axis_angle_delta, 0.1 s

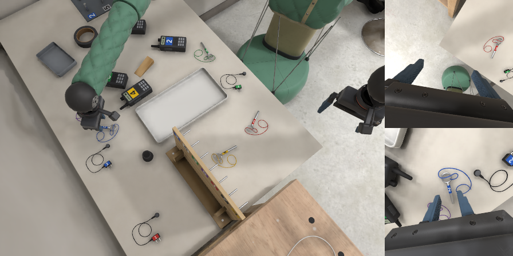R 1069 -393 47, 4 -7 -100, 89 46 0, 37. L 696 297 202, 0 0 -100, 0 -100 0, 110. Camera 1172 72 916, -28 -18 -94, -53 85 0

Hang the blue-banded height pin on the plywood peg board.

right position: 0.1 0.0 -0.5; rotation: 0.53 -0.58 -0.62 0.1; gripper: 3.4
left position: 0.0 0.0 0.0; rotation: 0.54 -0.84 -0.07 0.1
